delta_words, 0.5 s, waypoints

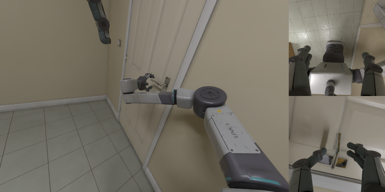R 102 230 673, 64 7 77, -16 -96 22, 52, tips 0 -35 145, 12 34 146, -12 34 146. L -134 0 160, 0 100 0, 83 0 55, 126, tips 0 75 145, 12 -74 147, -12 -74 147. Camera 1250, 10 47 88, 98 -21 0

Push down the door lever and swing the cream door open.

R right 22 up 1 away 30 tipaway 15 tipleft 5 open 1t500501500i500501501m500501501 L up 1 tipaway 0
